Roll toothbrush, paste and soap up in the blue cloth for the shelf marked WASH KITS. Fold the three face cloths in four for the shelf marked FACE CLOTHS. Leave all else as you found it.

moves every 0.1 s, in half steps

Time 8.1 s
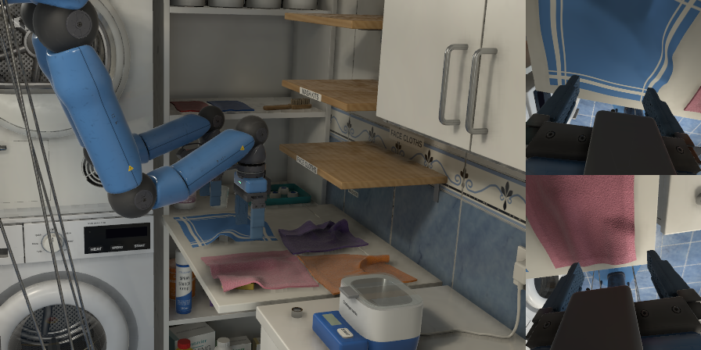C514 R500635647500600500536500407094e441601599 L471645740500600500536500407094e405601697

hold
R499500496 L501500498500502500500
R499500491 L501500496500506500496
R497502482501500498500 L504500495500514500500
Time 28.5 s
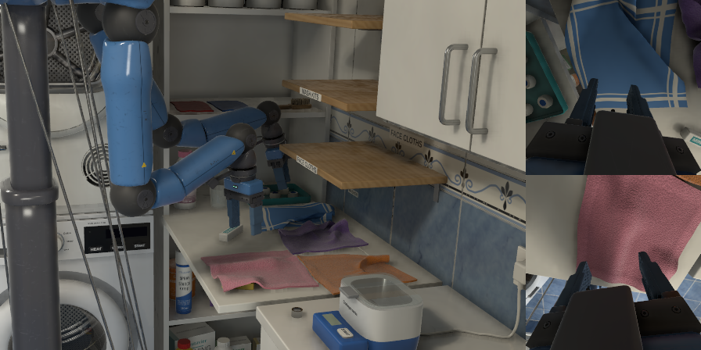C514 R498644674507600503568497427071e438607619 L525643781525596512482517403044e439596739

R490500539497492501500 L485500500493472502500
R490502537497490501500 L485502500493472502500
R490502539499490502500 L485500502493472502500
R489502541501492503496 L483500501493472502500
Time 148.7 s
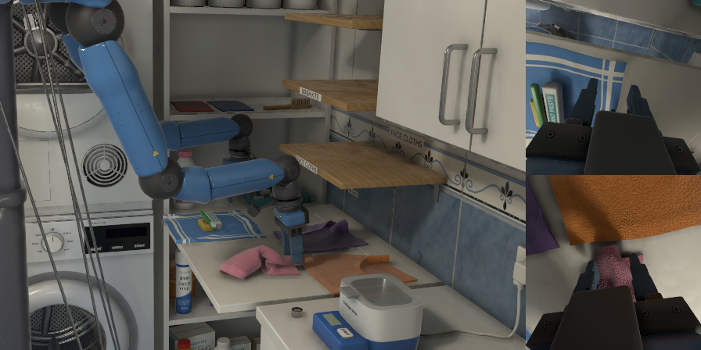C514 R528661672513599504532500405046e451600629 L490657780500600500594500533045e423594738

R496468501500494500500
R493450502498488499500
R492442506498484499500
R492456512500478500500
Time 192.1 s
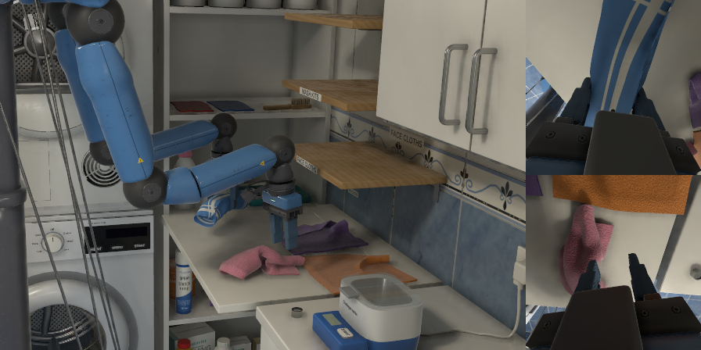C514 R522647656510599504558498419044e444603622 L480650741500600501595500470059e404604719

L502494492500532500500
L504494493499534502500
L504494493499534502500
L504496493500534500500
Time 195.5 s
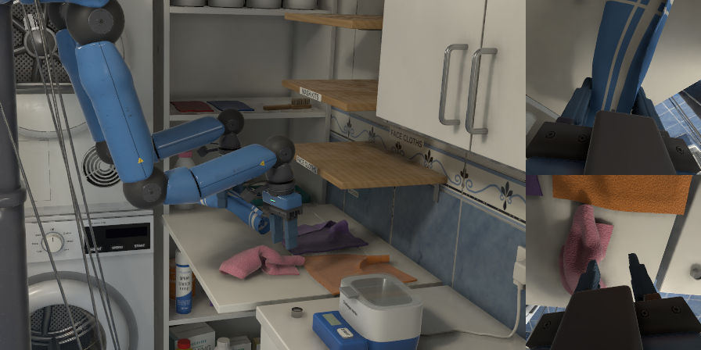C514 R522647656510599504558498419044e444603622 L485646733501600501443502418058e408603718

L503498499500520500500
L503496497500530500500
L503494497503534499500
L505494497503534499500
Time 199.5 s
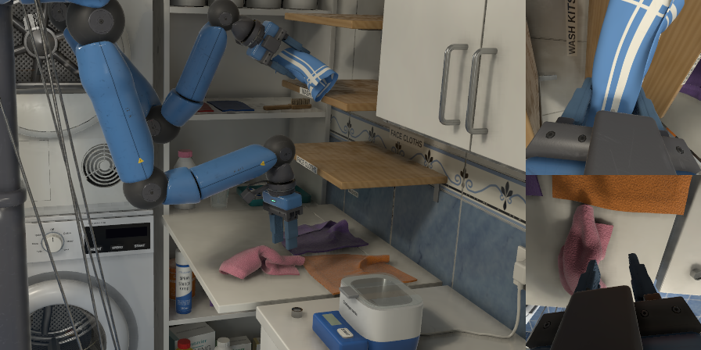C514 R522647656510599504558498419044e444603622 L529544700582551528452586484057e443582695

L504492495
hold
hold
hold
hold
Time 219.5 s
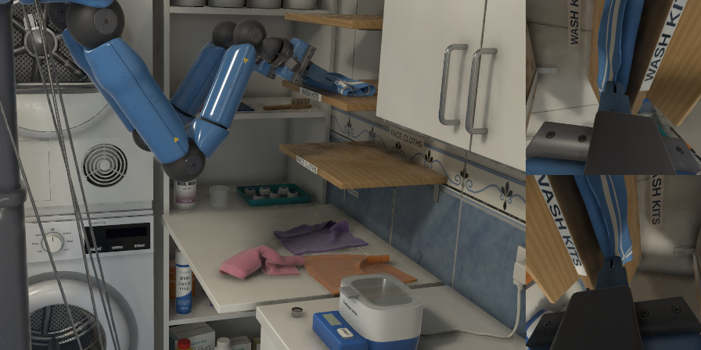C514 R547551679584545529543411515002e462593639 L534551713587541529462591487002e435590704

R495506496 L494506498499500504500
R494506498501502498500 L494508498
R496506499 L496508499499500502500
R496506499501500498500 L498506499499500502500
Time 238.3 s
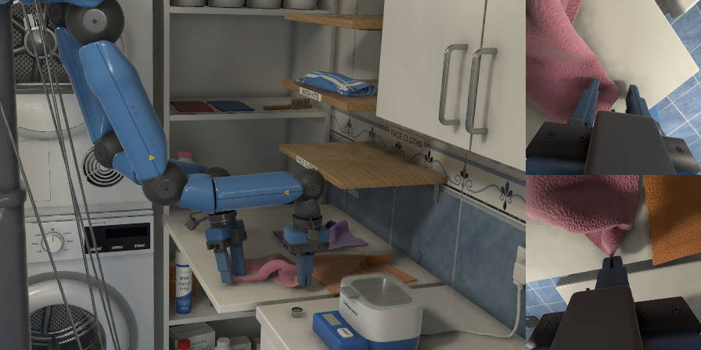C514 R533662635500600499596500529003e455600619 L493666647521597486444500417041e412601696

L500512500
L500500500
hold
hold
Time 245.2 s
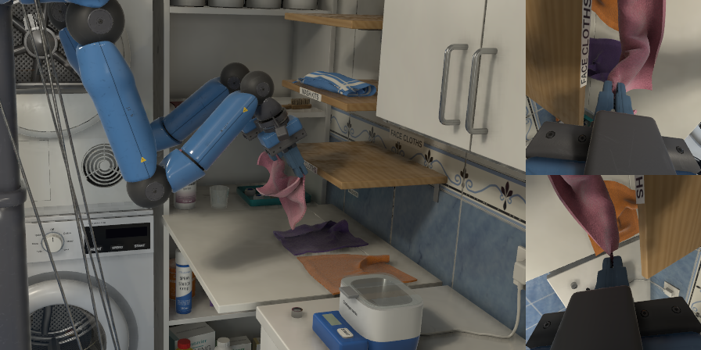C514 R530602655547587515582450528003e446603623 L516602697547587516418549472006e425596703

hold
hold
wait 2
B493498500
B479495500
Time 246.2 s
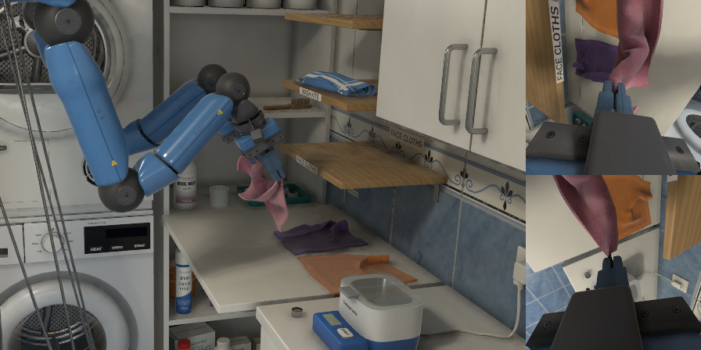C514 R514602643547587515582450528003e430603611 L500602685547587516418549472006e409596691

L502500501 B467491500
B483496500
hold
hold
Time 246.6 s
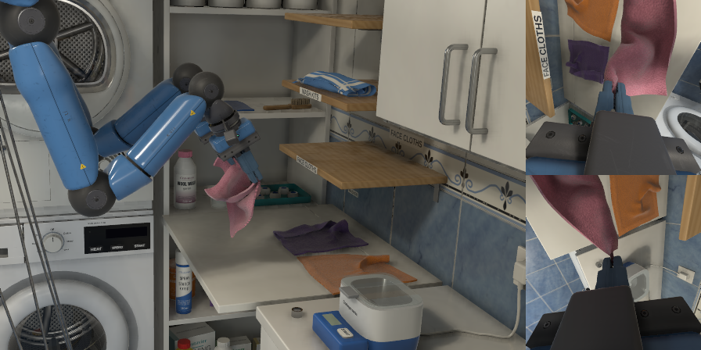C514 R505602637548586515582450528003e422603605 L491602678547587517418550473006e400596685

hold
hold
L490492491501500498500
hold
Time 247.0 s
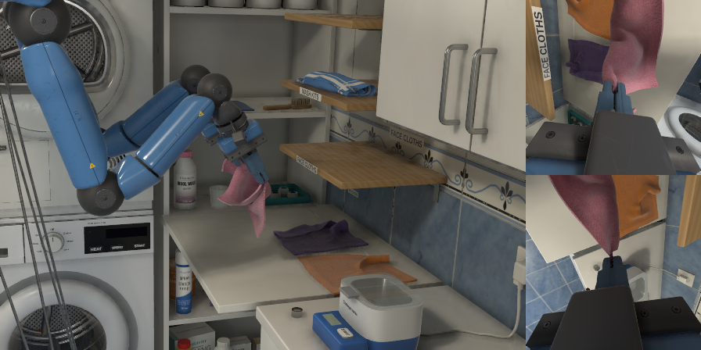C514 R507602638547587515582451528003e423603606 L493602680547587516418549472006e401596686

hold
hold
hold
hold
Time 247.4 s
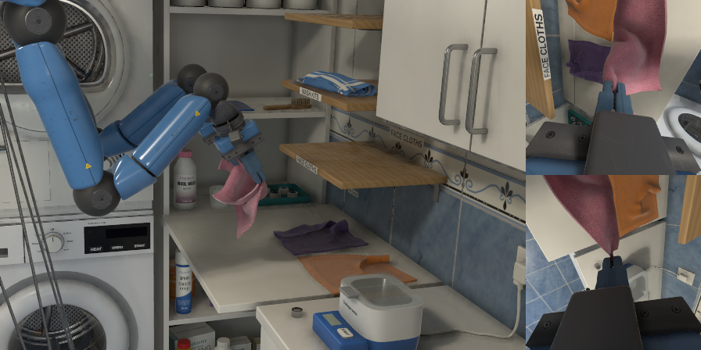C514 R506602638547587515582450528003e422603605 L492602679547587516418550472006e401596686

hold
hold
hold
hold
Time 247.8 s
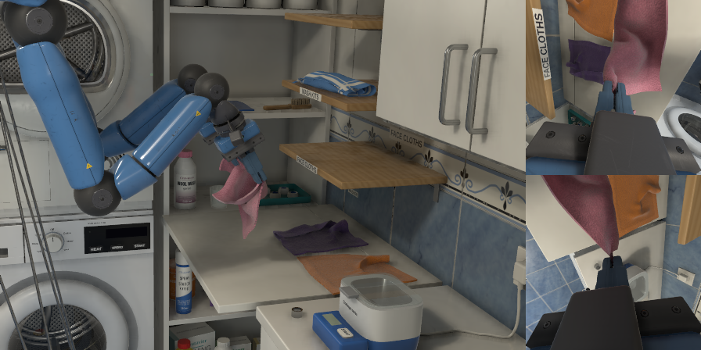C514 R506602638547587515582450528003e422603606 L493602680547587516418550472006e401596686

hold
hold
hold
hold
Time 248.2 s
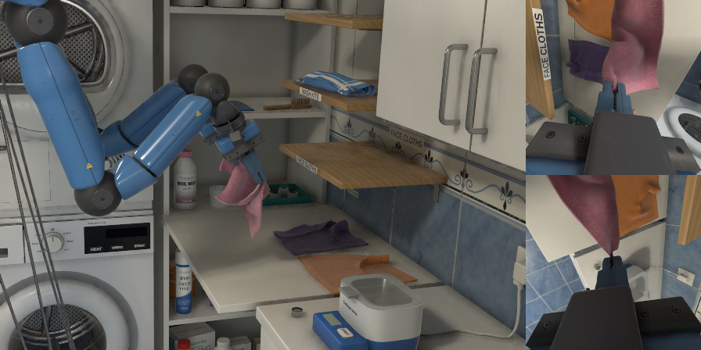C514 R506602638547587515582450528003e422603606 L493602680547587516418550472006e401596686

hold
hold
hold
hold
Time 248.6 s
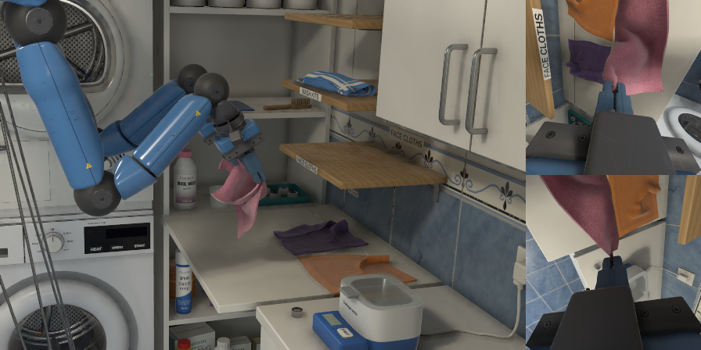C514 R506602638547587515582450528003e422603606 L492602680547587516418550472006e401596686

hold
hold
hold
hold
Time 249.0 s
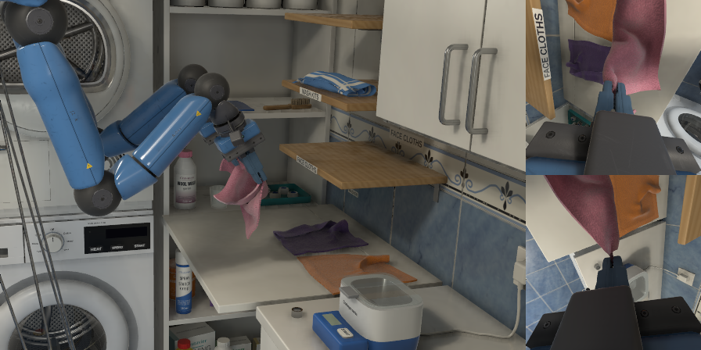C514 R506602638547587515582450528003e422603606 L493602680547587516418550472006e401596686

hold
hold
hold
hold
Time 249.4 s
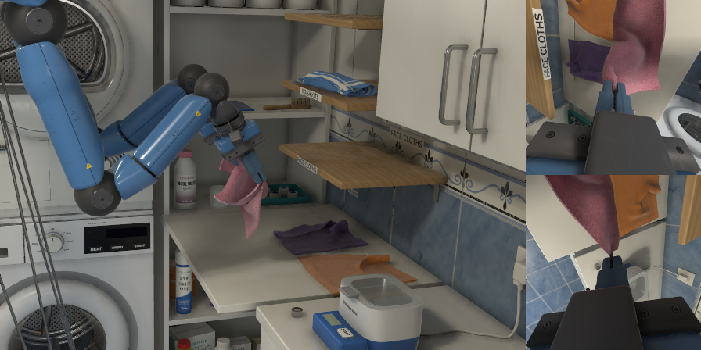C514 R506602638547587515582450528003e422603606 L493602680547587516418550472006e401596686

hold
hold
hold
hold
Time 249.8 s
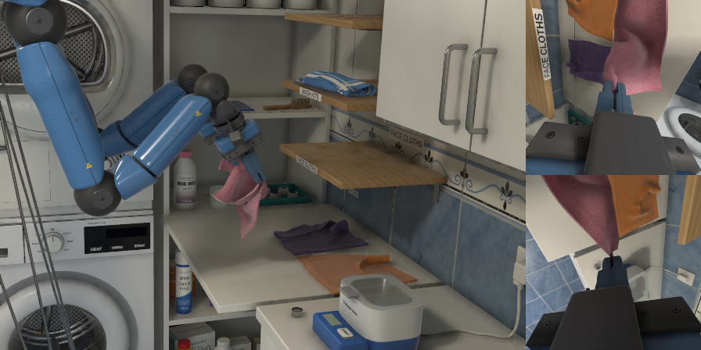C514 R506602638547587515582450528003e422603606 L493602680547587516418550472006e401596686

hold
hold
hold
hold
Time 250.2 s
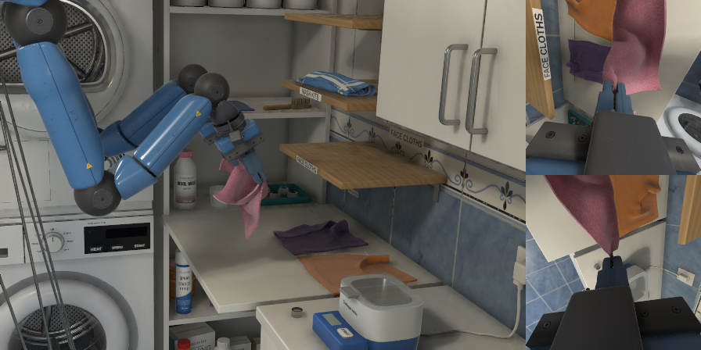C514 R506602638547587515582450528003e422603606 L493602680547587516418550472006e401596686

hold
hold
hold
hold
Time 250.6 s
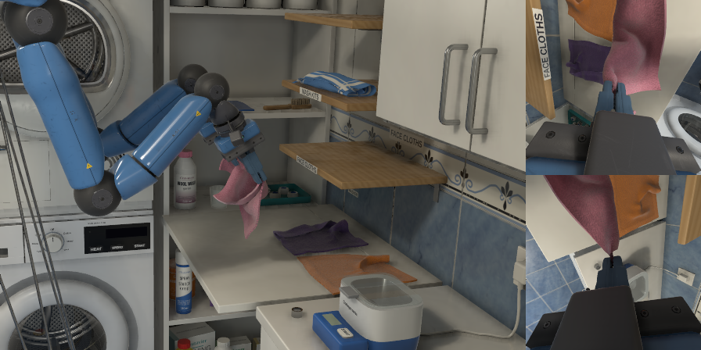C514 R506602638547587515582450528003e422603606 L493602680547587516418550472006e401596686

L500500500500500500523
hold
hold
hold
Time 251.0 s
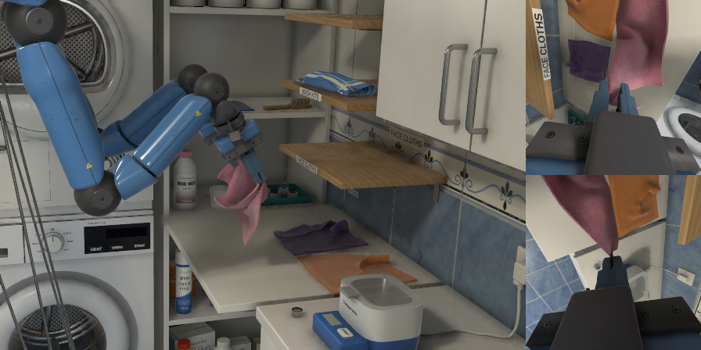C514 R506602638547587515582450528003e422603606 L493602680547587516418550472024e401596686

hold
hold
hold
hold
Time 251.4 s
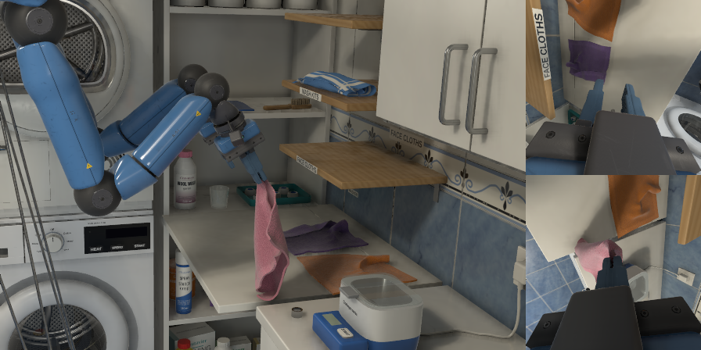C514 R506602638547587515582450528003e422603606 L493602680547587516418550472029e401596686

hold
R499496502 L497498503
R499494502501500498500 L493496508
R501490504 L491494514
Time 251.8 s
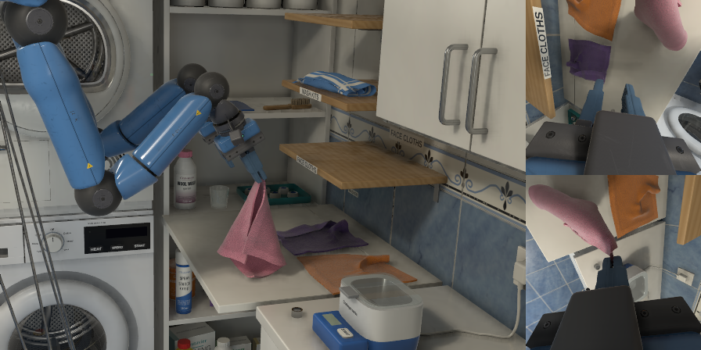C514 R506602638547587515582450528003e423603606 L492602680547587516418550472029e401596686

R502486507501500496500 L488494517498500499506
R502484507 L489496515496502501500
R502484507501500496500 L492500512491504501508
R502482507504500495500 L496502507481504500500
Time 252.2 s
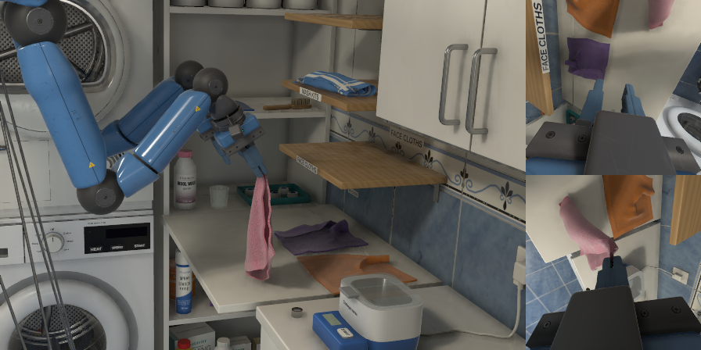C514 R507599639549586516581448528003e424602607 L490601684547587513417549472029e399597689

R501484509504500495500 L497504501475506500510
R501484509501500496500 L498506499472506502500
R501482509501500496500 L498510499472506504507
R502482507501500496500 L496514499472508504500
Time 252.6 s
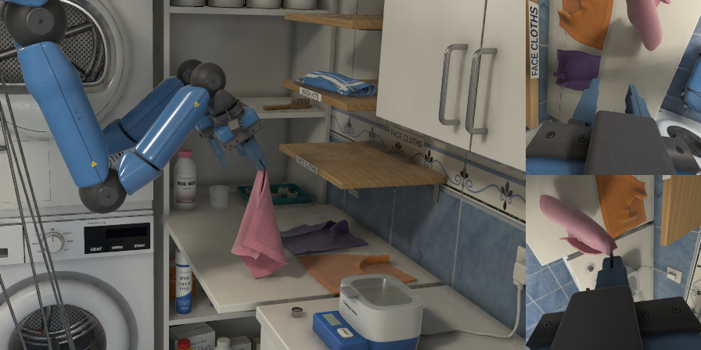C514 R507595641553583517579445526003e425602608 L489603684545589492415540466040e399598693

R502484507501500496500 L496516499472508502500
R502484507502500494500 L499518497472506502500
R502482507502500494500 L499520497472506502504
R502482507501500496500 L499522497472506502500
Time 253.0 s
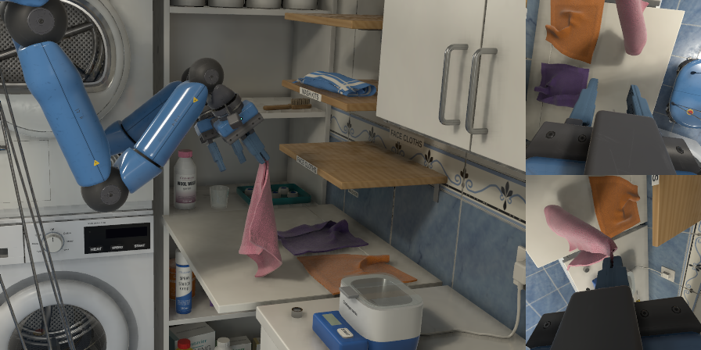C514 R508591643556581518577442526003e426601609 L489607684543586471412531463044e397599698

R501484509501500496500 L499524497472508504500
R501484509503500497500 L501528498472508504500
R502482507503500497500 L503530499472506502503
R502482507502500494500 L501534496472506502500
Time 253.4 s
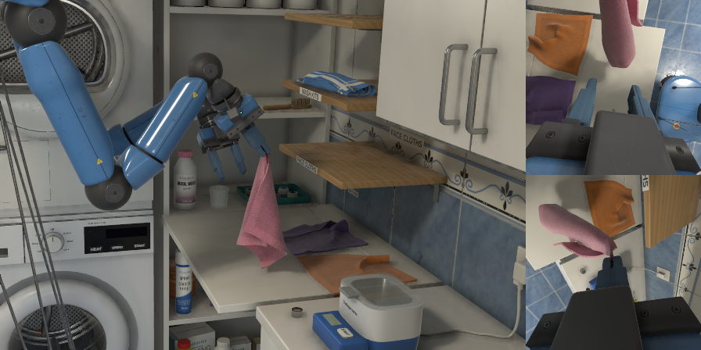C514 R508587645558580519575439525003e427601610 L489613683538578451410521462047e395600701

R502482507502500494500 L501536496472506502500
R502484507501500496500 L501536498474506502500
R500486506501500496500 L503534499477506501500
R501490504 L503526499483504501500
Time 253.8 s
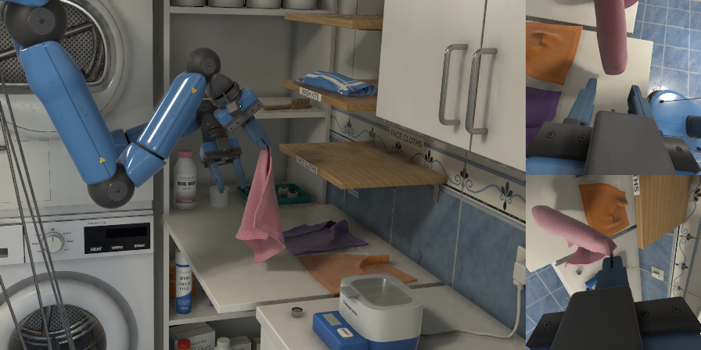C514 R509584646560577520573436525003e428600611 L490621682534567435408511463047e394600704

R501494503 L503516499489502501503
L503508499
R500498500
L498500499500500500500
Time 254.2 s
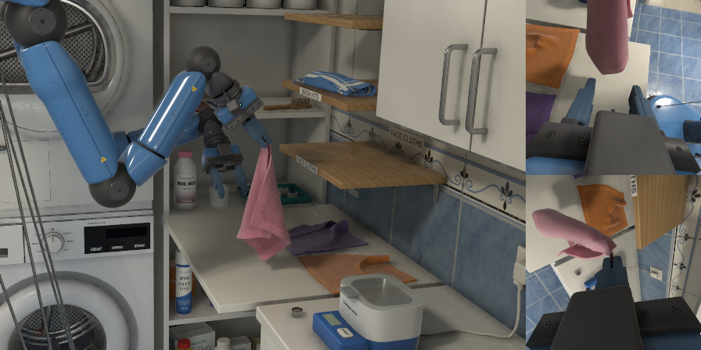C514 R509583647561577520573436525003e429600612 L490623682533564431407509464050e394600704

hold
hold
hold
hold
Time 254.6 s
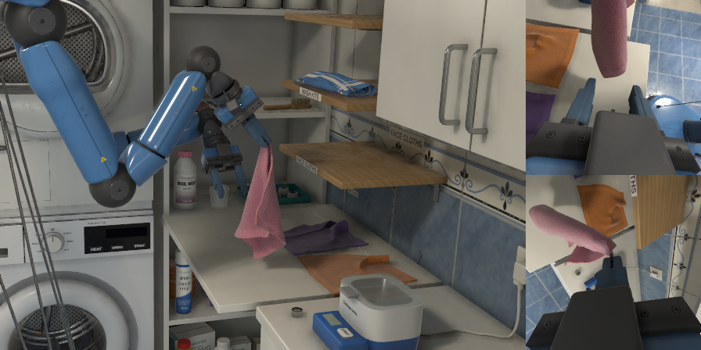C514 R509583647561577520573436525003e429600612 L490623682533564431407509464050e394600704

hold
R498500499 L501500498
hold
hold
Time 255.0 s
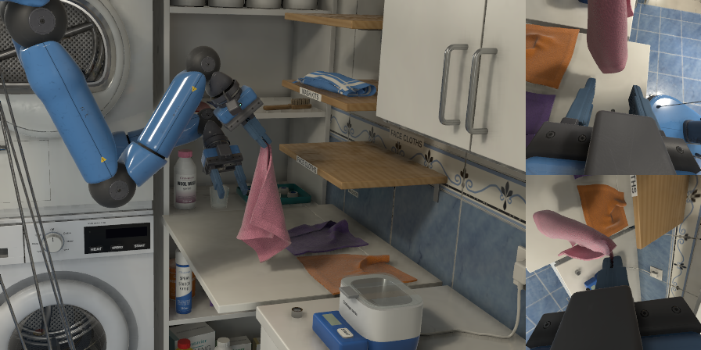C514 R509583647561577520573436525003e429600612 L490623682533564431407509464050e394600704

hold
hold
hold
hold
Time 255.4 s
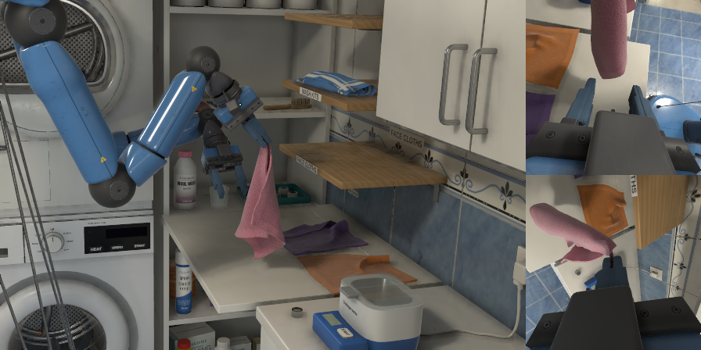C514 R509583647561577520573436525003e429600611 L490623682533564431407509464050e394600704

hold
hold
hold
hold
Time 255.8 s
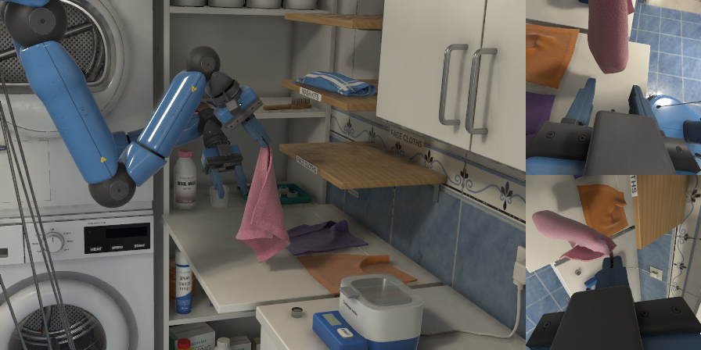C514 R509583647561577520573436525003e429600611 L490623682533564431407509464050e394600704

hold
hold
hold
hold
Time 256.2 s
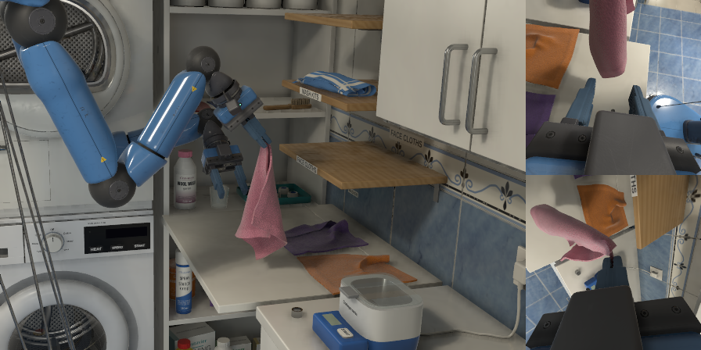C514 R509583647561577520573436525003e429600611 L490623682533564431407509464050e394600704

hold
hold
hold
hold
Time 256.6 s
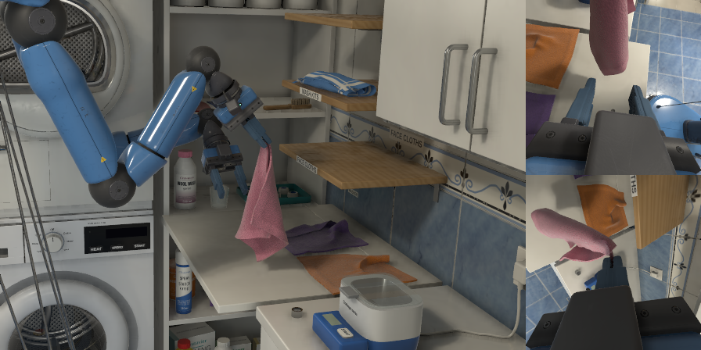C514 R509583647561577520573436525003e429600611 L490623682533564431407509464050e394600704

hold
hold
hold
hold
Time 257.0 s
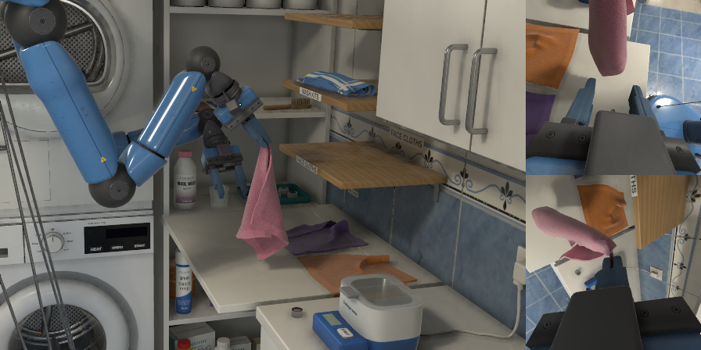C514 R509583647561577520573436525003e429600611 L490623682533564431407509464050e394600704

hold
hold
hold
hold
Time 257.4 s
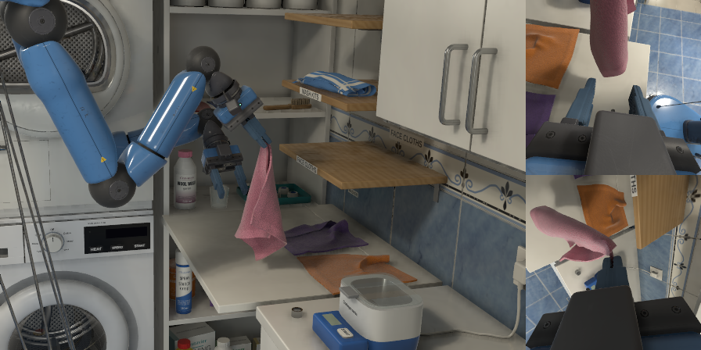C514 R509583647561577520573436525003e429600611 L490623682533564431407509464050e394600704

hold
hold
hold
hold
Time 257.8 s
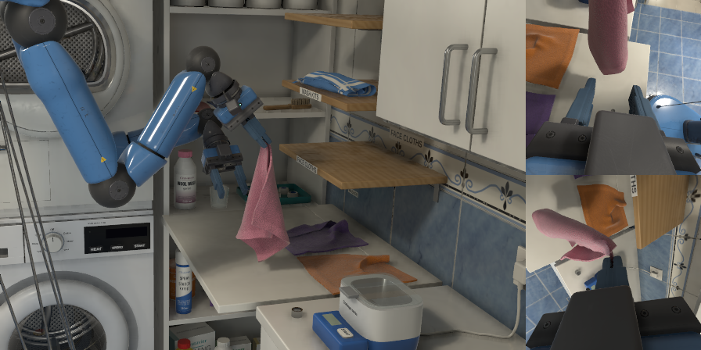C514 R509583647561577520573436525003e429600611 L490623682533564431407509464050e394600704

hold
hold
hold
hold
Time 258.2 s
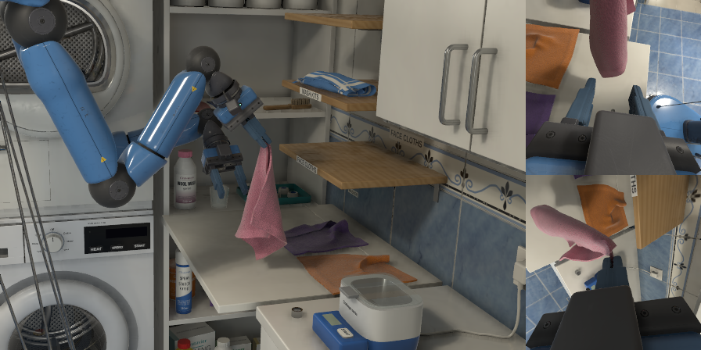C514 R509583647561577520573436525003e429600611 L490623682533564431407509464050e394600704

hold
hold
hold
hold
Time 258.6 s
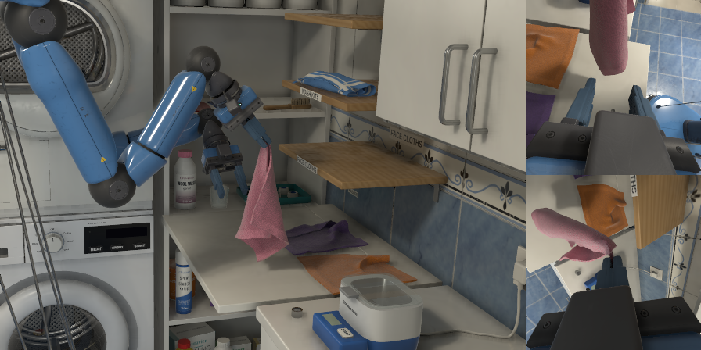C514 R509583647561577520573436525003e429600611 L490623682533564431407509464050e394600704

hold
hold
hold
hold
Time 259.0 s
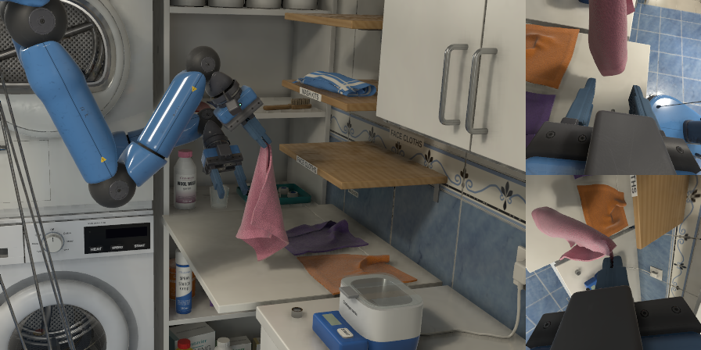C514 R509583647561577520573436525003e429600611 L490623682533564431407509464050e394600704

hold
hold
hold
hold
hold
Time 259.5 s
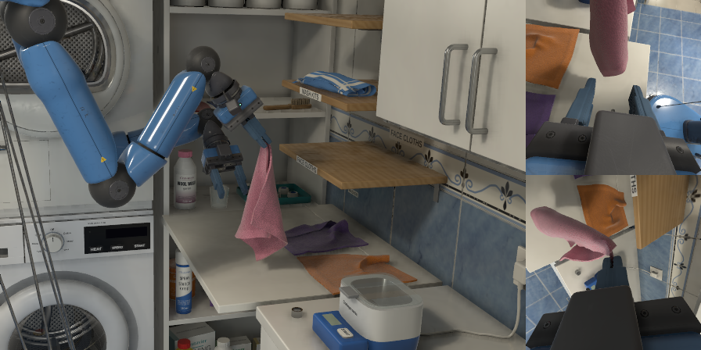C514 R509583647561577520573436525003e429600611 L490623682533564431407509464050e394600704

hold
hold
hold
hold
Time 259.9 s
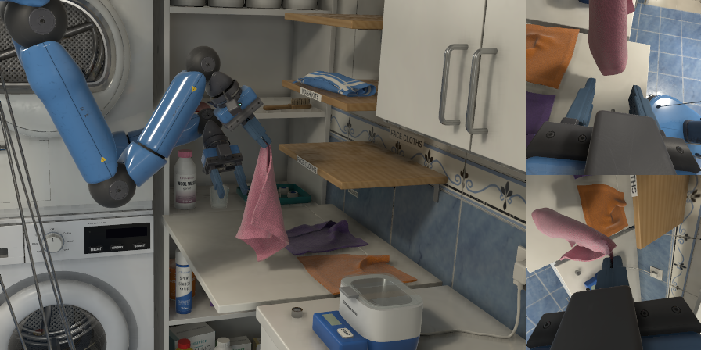C514 R509583647561577520573436525003e429600611 L490623682533564431407509464050e394600704

hold
R501500498503502499500
R501500498506508500500
R500500500510514503500
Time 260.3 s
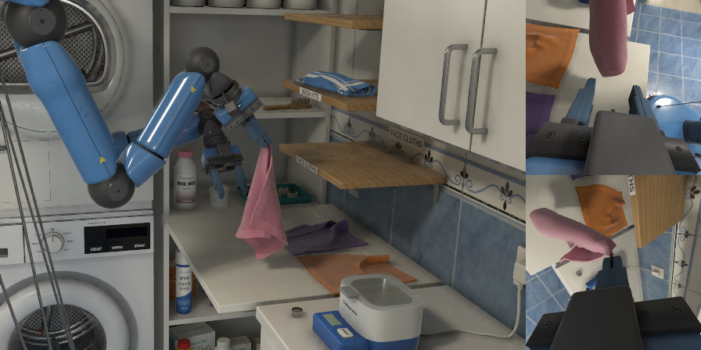C514 R509583646561576520574436519003e428600611 L490623682533564431407509464050e394600704

R499498502513518504500
R500498500515522505500
R500500500516524503500
R502500501516524503500
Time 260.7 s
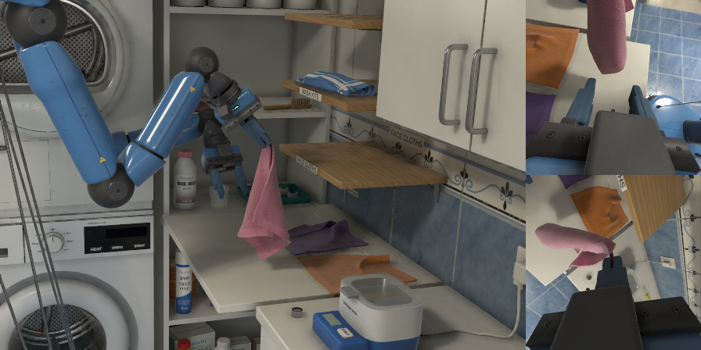C514 R509583647562576518577437499003e428600612 L490623682533564431407509464050e394600704

R500500500515524505500
R500500500515524505500
R500500500517524505500
R502498501517526505500
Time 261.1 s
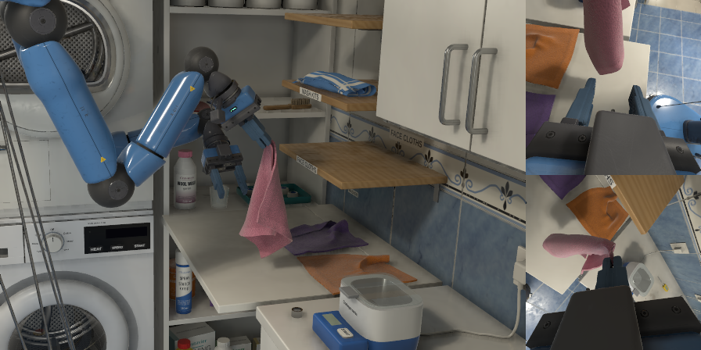C514 R509583646563576516577441477003e428600612 L490623682533564431407509464050e394600704

R502498501515526505500
R500500500516524503500
R500500500516524503500
R500498500515524505500
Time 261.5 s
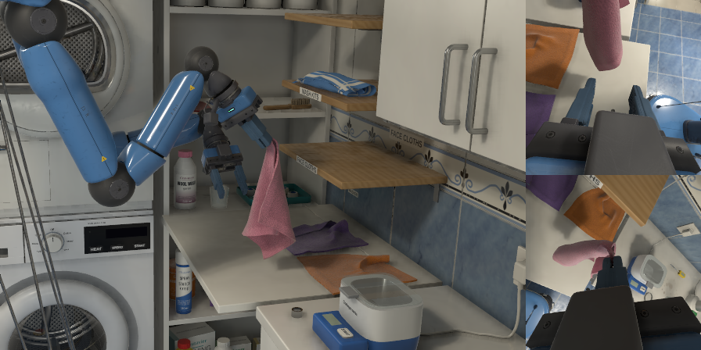C514 R509583647564576513573446458003e428600613 L490623682533564431407509464050e394600704

R500498500517524505500
R502500501518524504500
R502500501516524503500
R500500500515524505500
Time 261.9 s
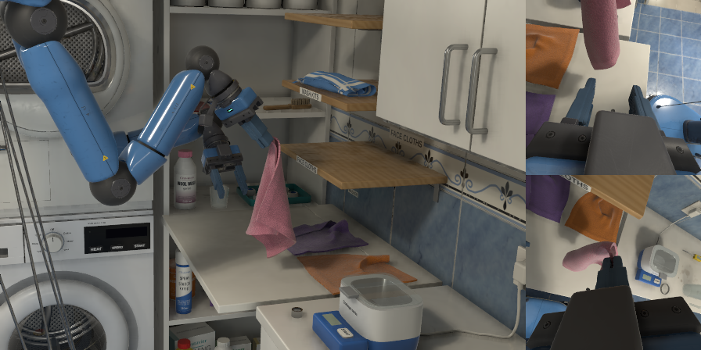C514 R510583647563576511565455439003e428600614 L490623682533564431407509464050e394600704

R500500500515524505500
R500500500515524505500
R500500500517524505500
R500500500518524504500
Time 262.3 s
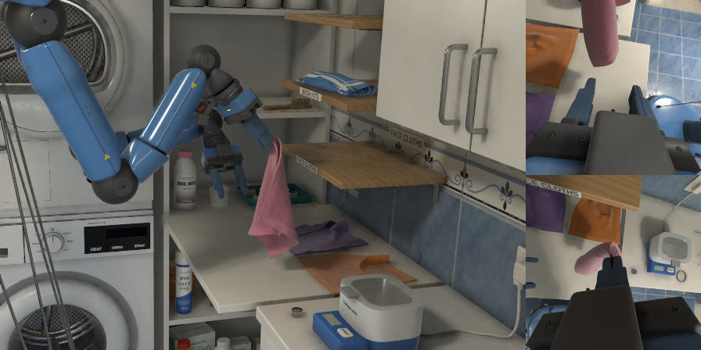C514 R510583647563578509552467421003e429599615 L490623682533564431407509464050e394600704

R500500500516524503500
R500500500515524505500
R500498500515524505500
R500498500516524503500
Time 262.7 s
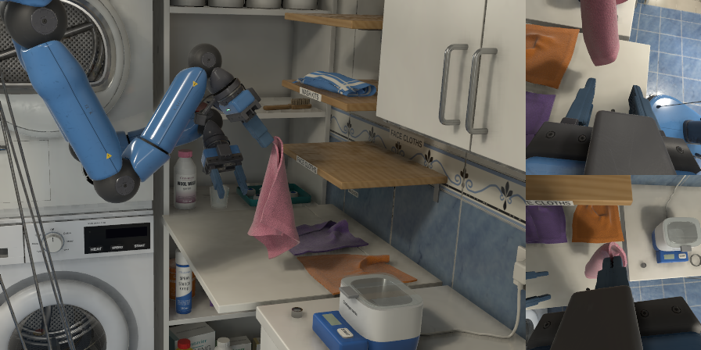C514 R510583647562578507539477411003e430598616 L490623682533564431407509464050e394600704

R500500500514520502500
R500500500510516503500
R500500500508510502500
R500500500504504501500
